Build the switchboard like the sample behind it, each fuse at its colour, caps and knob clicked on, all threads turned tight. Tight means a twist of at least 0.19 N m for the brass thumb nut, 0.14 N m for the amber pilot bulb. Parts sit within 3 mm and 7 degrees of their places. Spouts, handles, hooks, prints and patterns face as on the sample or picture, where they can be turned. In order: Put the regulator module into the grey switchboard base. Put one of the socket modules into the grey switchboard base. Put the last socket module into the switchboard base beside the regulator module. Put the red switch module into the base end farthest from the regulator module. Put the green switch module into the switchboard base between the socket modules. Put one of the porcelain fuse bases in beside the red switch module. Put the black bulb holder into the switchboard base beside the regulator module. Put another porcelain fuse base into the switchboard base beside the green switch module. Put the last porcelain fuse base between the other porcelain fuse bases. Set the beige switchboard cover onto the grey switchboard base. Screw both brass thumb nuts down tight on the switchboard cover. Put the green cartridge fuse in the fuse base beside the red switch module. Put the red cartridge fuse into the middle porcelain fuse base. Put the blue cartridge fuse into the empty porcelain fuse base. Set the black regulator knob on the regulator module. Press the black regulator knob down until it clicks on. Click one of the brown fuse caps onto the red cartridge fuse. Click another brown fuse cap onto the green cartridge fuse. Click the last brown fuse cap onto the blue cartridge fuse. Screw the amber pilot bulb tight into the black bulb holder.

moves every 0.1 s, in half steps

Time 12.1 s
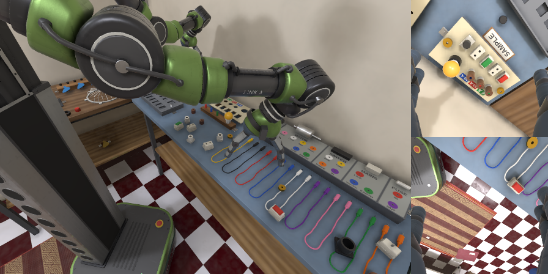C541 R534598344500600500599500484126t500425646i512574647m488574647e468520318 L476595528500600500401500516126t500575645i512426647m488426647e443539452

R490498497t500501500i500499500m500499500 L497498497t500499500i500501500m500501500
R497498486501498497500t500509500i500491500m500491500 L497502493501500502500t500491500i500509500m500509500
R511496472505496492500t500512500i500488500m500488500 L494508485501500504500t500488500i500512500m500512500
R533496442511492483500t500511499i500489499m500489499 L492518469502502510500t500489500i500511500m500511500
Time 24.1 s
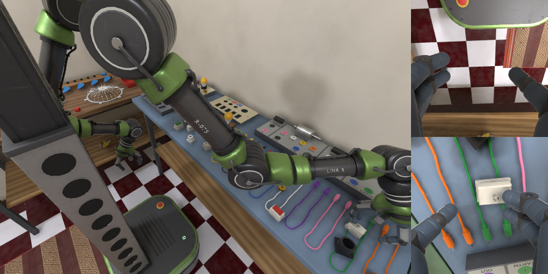C541 R619641312500600501450499587051t500466645i512533646m488534647e523593331 L396696421500600500417500444069t500544645i512458647m488458647e354594383

Rt500505500i500496501m500495500
Rt500505500i500497502m500495500
Rt500505500i500498502m500495500
Rt500505500i500498503m500495500
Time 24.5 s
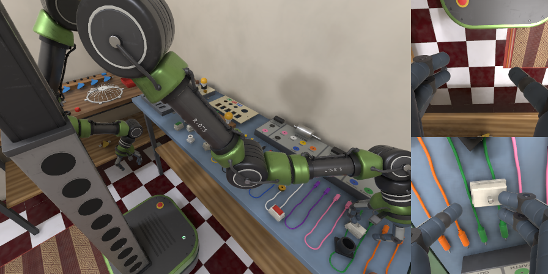C541 R618642313499600502450497587040t500472645i512529644m488528647e523593331 L396697422500600500417500444069t500544645i512458647m488458647e354594383

Rt500505500i500498503m500495500
Rt500505500m500495500
Rt500505500i500503503m500495500
Rt500505500m500495500
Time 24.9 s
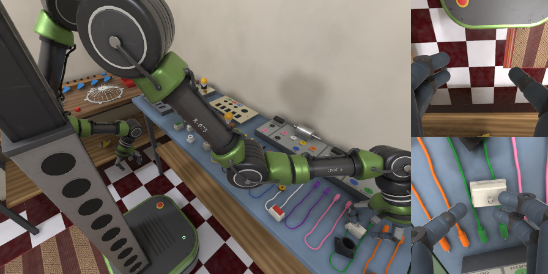C541 R618642313499600503450497587031t500478645i512529644m488522647e523593331 L396697422500600500417500444069t500544645i512458647m488458647e354595383

Rt500505500m500495500
Rt500505500i500503503m500495500
R493524494t500505500i500503503m500495500
R490510497497498499500t500505500i500503503m500495500
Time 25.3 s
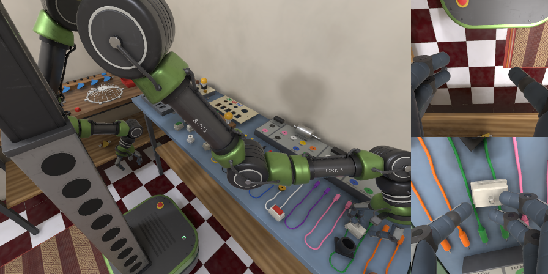C541 R619642313499600503450497587023t500484645i512531643m488517647e523593330 L396697422500600500417500444069t500544645i512458647m488458647e354594383

R484492504497496499500t500505500m500495500
R463478525497492499500t500505500m500494500
R441466551497488497500t500505500m500494500
R414464581497482497500t500505500m500494500
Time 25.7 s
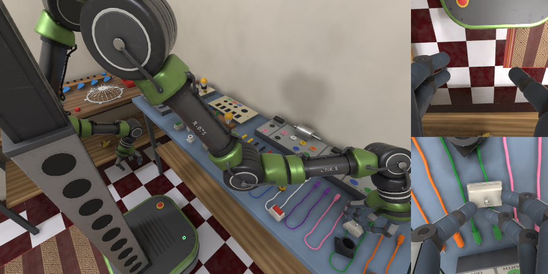C541 R615640316499600502448498585015t500490645i512533646m488510647e519596332 L397696421499600500417500444069t500544645i512458647m488458647e354595383

R392470602499478498500t500505500m500494499
R379482614500474500500t500502499i500498500m500498499
R376490617500474500500t500506497i500493499m500495498
R376494617501472502500t500501500i500495500m500498500
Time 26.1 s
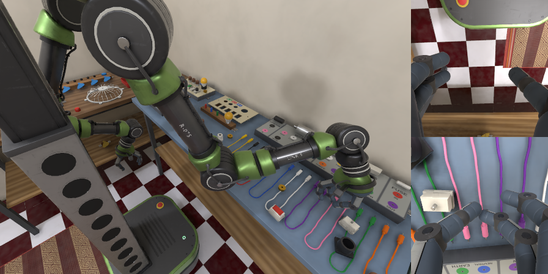C541 R598636332500600501437499578007t500495644i512531646m488505646e503604337 L396696421500600500417500444069t500544645i512458647m488458647e354594383

R375496620501470502500i500496500
R375496620501468502500i500496500
R375496620501466502500i500496500
R375496620501466502500i500496500
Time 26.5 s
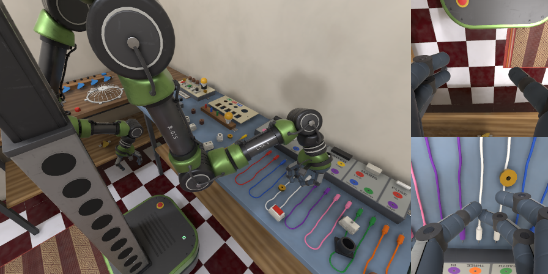C541 R579635351500600500425500567004t500494645i512526646m488505647e487609339 L396696421500600500417500444069t500544645i512458647m488458647e354594383

R375498620501464502500i500496500
R375498620503464501500i500496500
R375498620503464501500i500496500
R375498620503464501500i500496501
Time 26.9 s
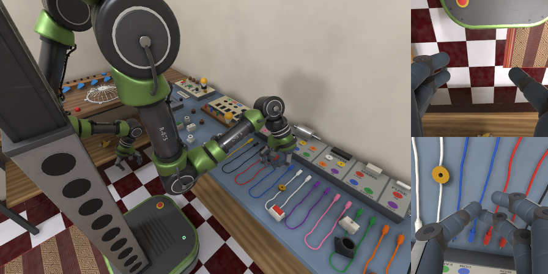C541 R560634370499600500414499551002t500494645i512521646m488505647e474611338 L396696421500600500417500444069t500544645i512458647m488458647e354594383

R376498622501462502500i500496501
R376498622501460502500i500496500
R376498622501460502500i500494500
R376498622501460502500i500494500
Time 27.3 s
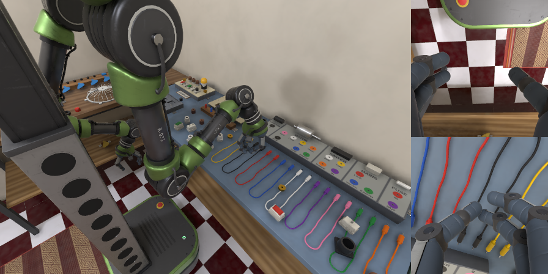C541 R541633388500600500405500533000t500494645i512516647m488505647e468611335 L396696421500600500417500444069t500544645i512458647m488458647e354594383

R374498622501460502500i500495500
R374498622501460502500i500494500
R374498622503460503500i500494500
R374496622503462503500i500494500
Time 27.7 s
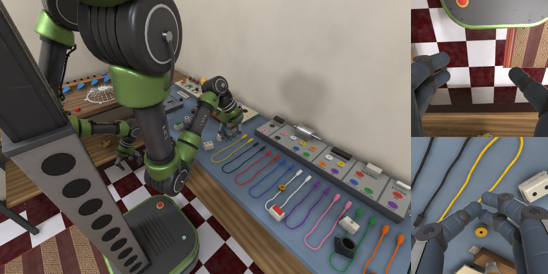C541 R522632407500600499401500512000t500494645i512510647m488505647e469611337 L396696421500600500417500444069t500544645i512458647m488458647e354594383

R376496622501462504500i500497500
R374496622501462502500t500506498i500496498m500495498
R374498622501462502500t500511495i500493496m500491496
R374498622501462502500t500513493i500491495m500489495
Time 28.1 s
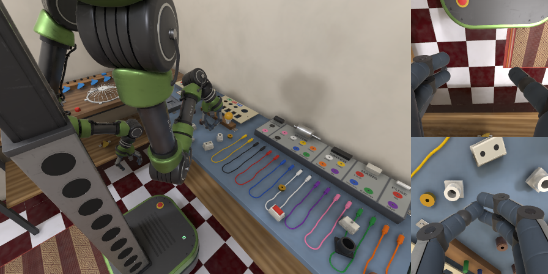C541 R503632426499600499400499491000t500497645i512505646m488504646e470611346 L396696421500600500417500444069t500544645i512458647m488458647e354594383

R375496624501462502500t500506497i500497498m500494497
R375496624501462502500t500501500i500501500m500498499
R374494622503464501500
R373496620503466501500t500500499m500498499
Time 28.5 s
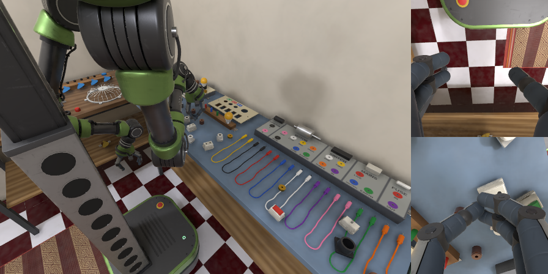C541 R484631445499600499404499472000t500497645i512506646m488504646e467608359 L396696422500600500417500444069t500544645i512458647m488458647e354594383

R373496620503466501500t500501499i500499500
R375496620501468502500
R375494620501468502500
R377494619501470502500
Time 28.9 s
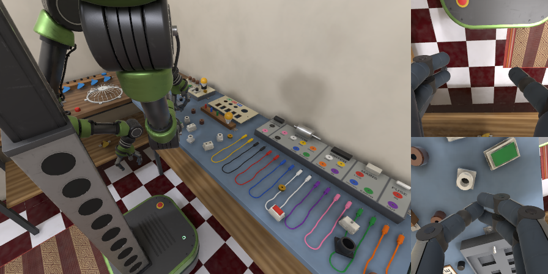C541 R465630464499600498411499455000t500496644i512506646m488504646e461602375 L396697422500600500417500444069t500544645i512458647m488458647e354594383

R377494619503472501500
R378498616503474501500
R381504613503476501500
R398514596503480501500
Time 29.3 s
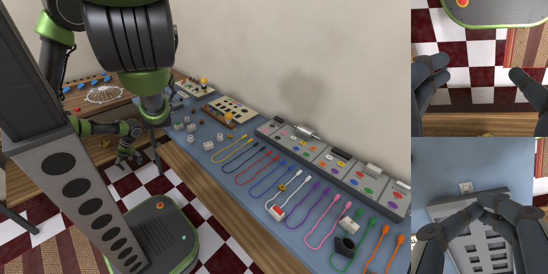C541 R446630483499600498418499443000t500496644i512506646m488504646e452591390 L396697422500600500417500444069t500544645i512458647m488458647e354594383

R421524574501484502500
R453528544
R476528522503494501500
R491522505
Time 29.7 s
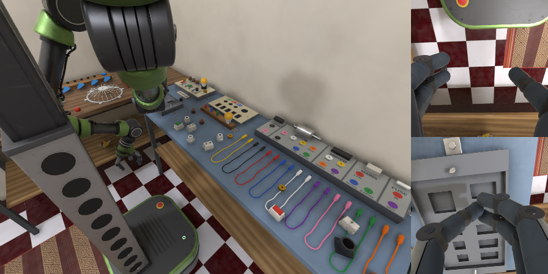C541 R436634493499600498422498437000t500496644i512506646m488504646e447583398 L396697422500600500417500444069t500544645i512458647m488458647e354594383

R499518498
hold
R501508497
hold
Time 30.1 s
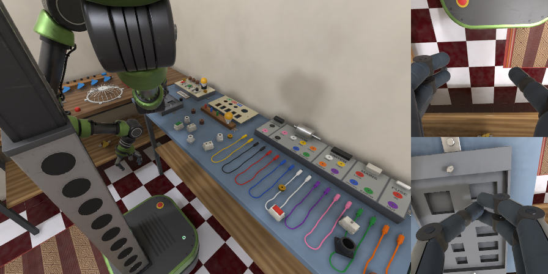C541 R435636493499600499423499436000t500496644i512506646m488504646e447583398 L396697422500600500417500444069t500544645i512458647m488458647e354594383

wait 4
R500498496
hold
hold
hold
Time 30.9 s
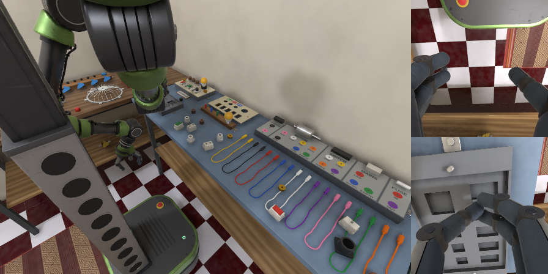C541 R436636493499600499423499437000t500496644i512506646m488504646e447583398 L396697422500600500417500444069t500544645i512458647m488458647e354594383

R506490489500502500500t500501500m500499500
R519482478500504500500t500491501i500508501m500508501
R543476451500510500500t500473502i500524502m500526502
R570478426500514500500t500465501i500534501m500536500
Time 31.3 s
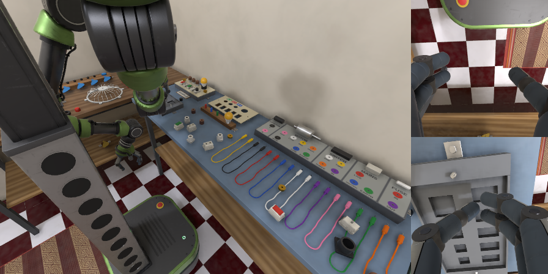C541 R438634491499600499422499438010t500486646i512514647m488512647e448586396 L396697422500600500417500444069t500544645i512458647m488458647e354594383

R594484401500518500500t500470499i500528499m500530499
R610490386500522500500t500483499i500517499
R619496376498526501500
R622498373497528499500
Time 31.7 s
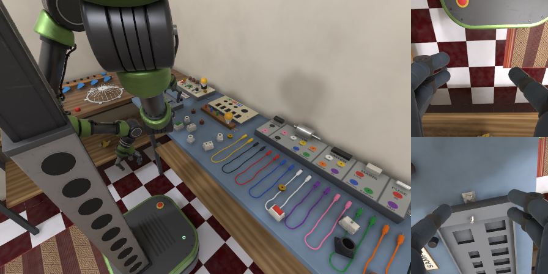C541 R454632475498600500415499447067t500457646i512541647m488541647e456597382 L396697422500600500417500444069t500544645i512458647m488458647e354594383

R622500373497528499500
R622500373499530498500
R622502373499532498500
R622502373499534498500
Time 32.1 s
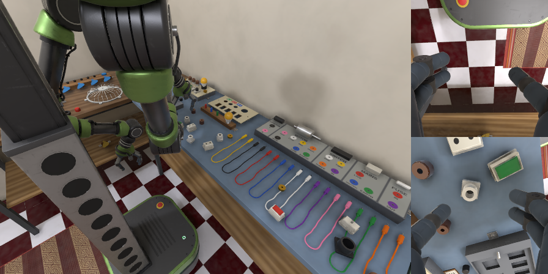C541 R473631455498600500408499461068t500457646i512542647m488542647e464605367 L396697422500600500417500444069t500544645i512458647m488458647e354594383

R622502373497534499500
R622502373497534499500
R622502373497536499500
R623500375499536498500
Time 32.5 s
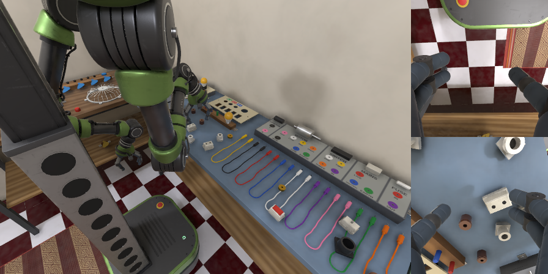C541 R492631436498600500402498479068t500457646i512542647m488542647e469610352 L396697421500600500417500444069t500544645i512458647m488458647e354594383

R623500375499538498500
R620502374499538498500
R620502374499538498500
R620502374499538498500
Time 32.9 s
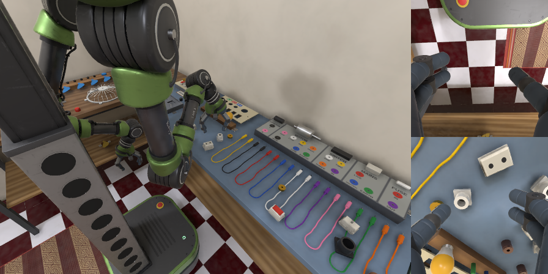C541 R511631417498600500400498499068t500457646i512542647m488542647e469611340 L396696421500600500417500444069t500544645i512458647m488458647e354594383

R623502375499538498500
R623502375499538498500
R623502375497538499500
R623502375497538499500
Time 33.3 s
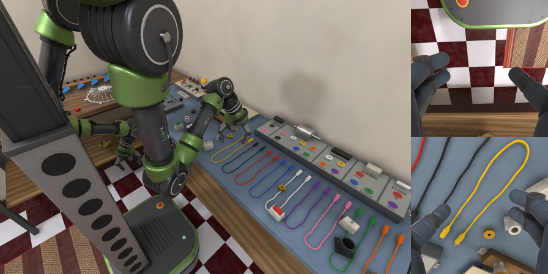C541 R530631398498600501402498519068t500457646i512542647m488542647e468611334 L396696421500600500417500444069t500544645i512458647m488458647e354594383

R623502375497538499500
R625502374499538498500
R625502374499536498500
R625502374499536498500
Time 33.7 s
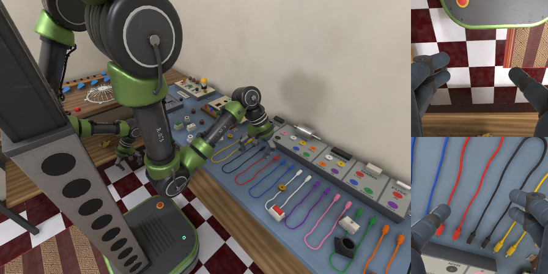C541 R549631378498600501408498538068t500457646i512542647m488542647e470611336 L396696421500600500417500444069t500544645i512458647m488458647e354594383

R625502374499536498500
R625502374499536498500
R625502374497534499500
R625500374497532499500 L497502499
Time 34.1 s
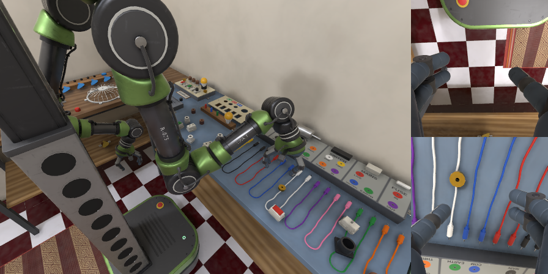C541 R568631359498600501417498555068t500457646i512542647m488542647e479610339 L396696421500600500417500444069t500544645i512458647m488458647e354594383

R625500374497532499500
R626500371499530498500
R626500371499528498500
R624500372499528498500
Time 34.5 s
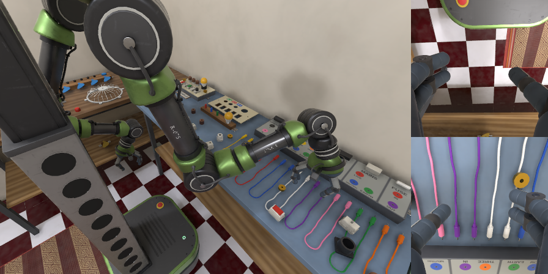C541 R587631340498600501427497568068t500457646i512542647m488542647e495607338 L396696421500600500417500444069t500544645i512458647m488458647e354594382

R622502377499526498500
R616504384499524498500
R595510403499518498500
R570514427499514496500
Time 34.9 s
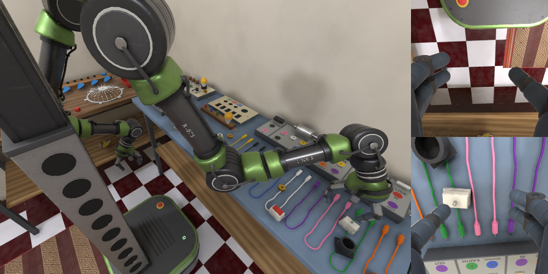C541 R605632322498600502436497577068t500457646i512542647m488542647e511601334 L396696421500600500417500444069t500544645i512458647m488458647e354594382

R541512456
hold
R506502493
hold
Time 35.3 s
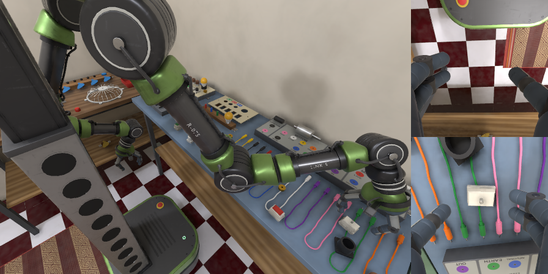C541 R611634316499600501439498579068t500457646i512542647m488542647e515598332 L396696421500600500417500444069t500544645i512458647m488458647e354594382

R498500501500500500500
hold
R498502501500502500500t500504500i500496500m500496500
R500510504500508500500t500505500i500495500m500495500
R501522508500516500500t500505500i500495500m500495500
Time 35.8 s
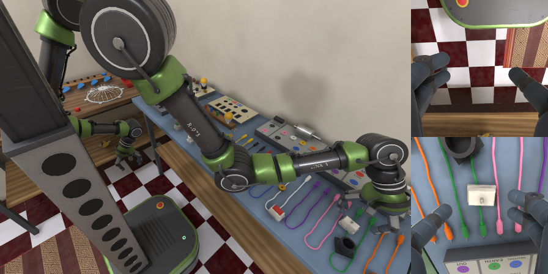C541 R611634316499600501440498580063t500460646i512539647m488540647e515598332 L396696421500600500417500444069t500544645i512458647m488458647e354594382

R502540510500522500500t500505500i500495500m500495500
R501552508500522500500t500505500i500495500m500495500
R498554507500516500500t500505500i500495500m500495500
R497546503t500505500i500495500m500495500
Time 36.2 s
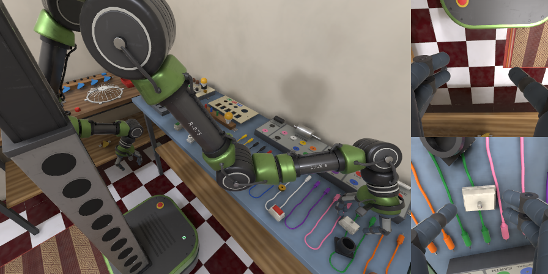C541 R612641318499600501449498586052t500465646i512534647m488534647e516598333 L396696421500600500417500444069t500544645i512458647m488458647e354594382

R496530501t500505500i500495500m500495500
Rt500505500i500495500m500495500
Rt500505500i500494500m500495500
Rt500506500i500494500m500495500
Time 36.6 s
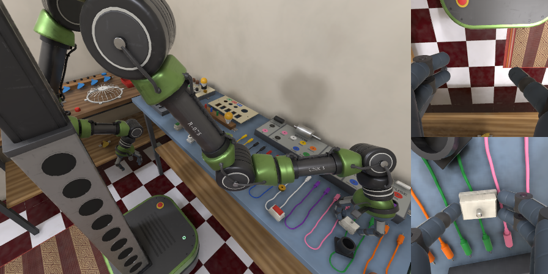C541 R612645318499600501450498587040t500471646i512528647m488528647e516598333 L396696421500600500417500444069t500544645i512458647m488458647e354594382

Rt500506500i500494500m500495500
Rt500501500i500498500m500499500
Rt500506498i500495498m500496499
Rt500512496i500491497m500492498
Rt500516495i500488497m500489497
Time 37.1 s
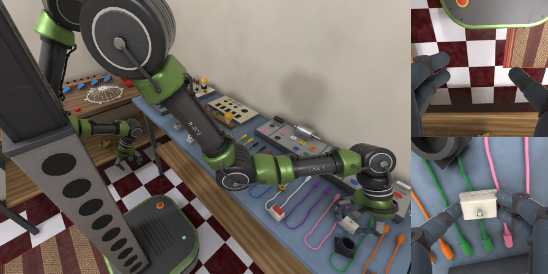C541 R612645318499600501450498587036t500474646i512526647m488527647e516598333 L396696421500600500417500444069t500544645i512458647m488458647e354594382

Rt500514495i500488497m500489497
Rt500514496i500487497m500488497
hold
hold
R494498502
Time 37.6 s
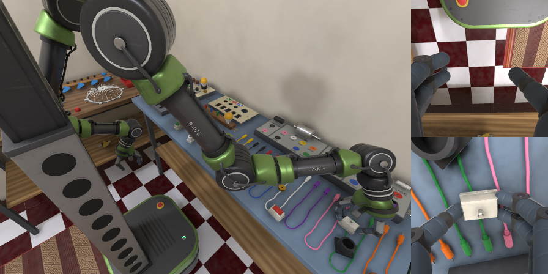C541 R612645318499600501450498587035t500475645i512526647m488526647e516598333 L396696421500600500417500444069t500544645i512458647m488458647e354594382

hold
hold
hold
hold
R494482502
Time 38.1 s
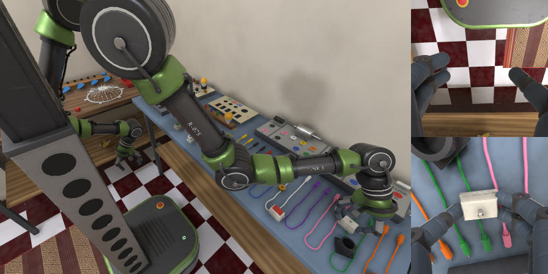C541 R611645318499600501450498587035t500474645i512526647m488526647e515598333 L396696421500600500417500444069t500544645i512458647m488458647e354594382

R487466510500498500500
R465452531500492500500
R440452556500486500500
R412460584500480500500
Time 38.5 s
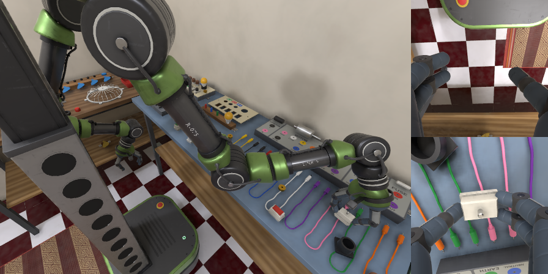C541 R606638324499600501447498585035t500474645i512526647m488526647e512600334 L396696421500600500417500444069t500544645i512458647m488458647e354594382

R392472602500476500500
R379484614500474500500
R372490619500472500500
R371494621501470502500
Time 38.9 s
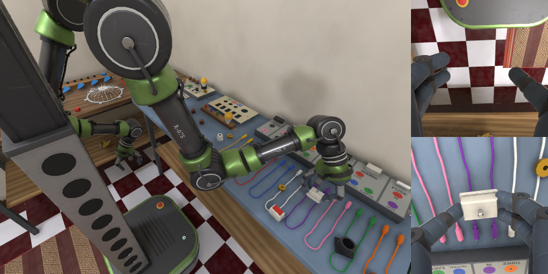C541 R588635341500600501435499576035t500474645i512526647m488526647e497606339 L396696421500600500417500444069t500544645i512458647m488458647e354594382

R371496621501468502500
R373496620501466502500
R373496620501464502500
R373496620501464502500
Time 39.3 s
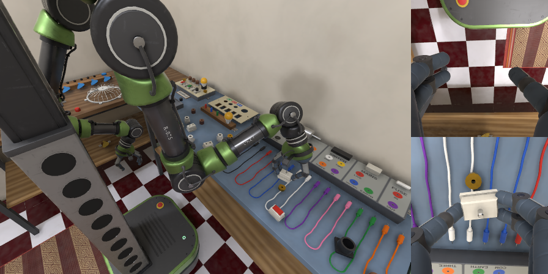C541 R569634360499600500423499563035t500474645i512526647m488526647e482610339 L396696421500600500417500444069t500544645i512458647m488458647e354594382

R371498621501462502500
R371498621501462502500
R370498619501460502500
R373496620503460501500
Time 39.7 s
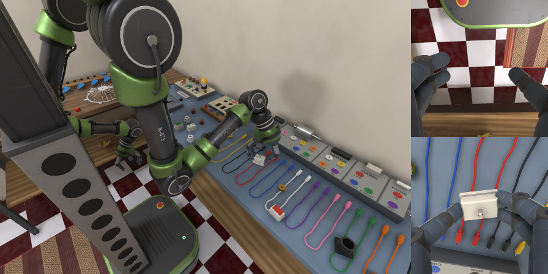C541 R549633379499600499411499546035t500474645i512526647m488526647e471611337 L396696421500600500417500444069t500544645i512458647m488458647e354594382

R373496620503460501500
R373498620503460501500
R371496621501458502500
R371498621501458502500
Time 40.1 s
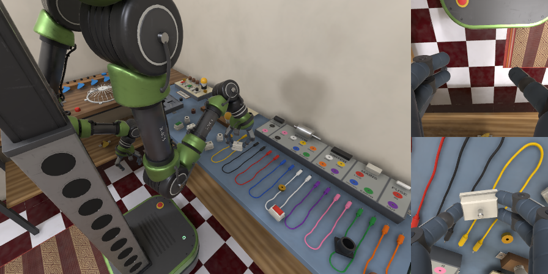C541 R530632398499600499403499526035t500474645i512526647m488526647e468611335 L396696421500600500417500444069t500544645i512458647m488458647e354594382

R372498623501458502500
R372498623503458501500
R372496623501458502500
R372496623501458502500
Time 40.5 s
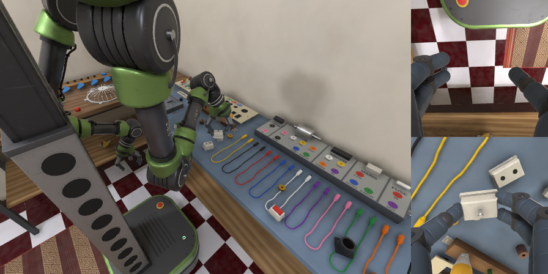C541 R511632417499600499400499504035t500474645i512526647m488526647e469611340 L396696421500600500417500444069t500544645i512458647m488458647e354594382

R372496623501460502500
R372496623501460502500
R371496621503460501500
R371496621503460501500
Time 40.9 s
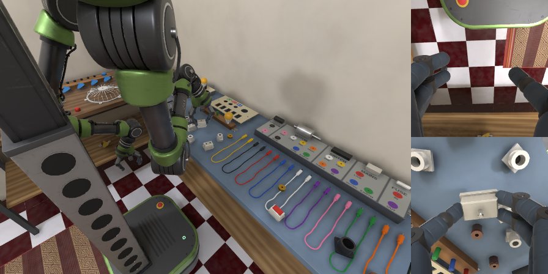C541 R491631435499600499402499482035t500474645i512526647m488526647e469610351 L396697421500600500417500444069t500544645i512458647m488458647e354594382

R371496621503462501500
R372496623501464502500
R372494623501464502500
R372494623501466502500
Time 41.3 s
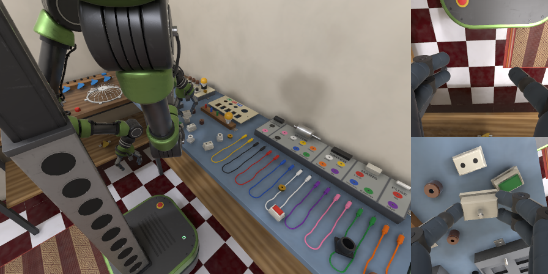C541 R472630455499600498407499463035t500474645i512526647m488526647e464606366 L396697422500600500417500444069t500544645i512458647m488458647e354594382

R371494621501466502500
R373494620503468501500
R373496620503468501500
R375498620503470501500
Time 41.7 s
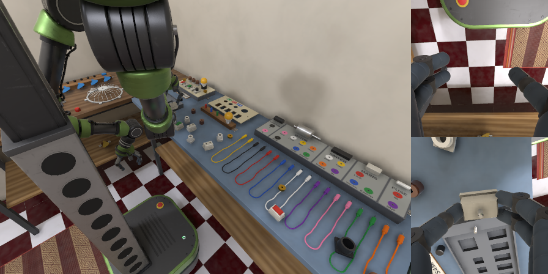C541 R452630474499600498415498447035t500474645i512526647m488526647e457598381 L396697422500600500417500444069t500544645i512458647m488458647e354594382

R378502616503474501500
R395512599503478501500
R418522575503482501500
R449528546
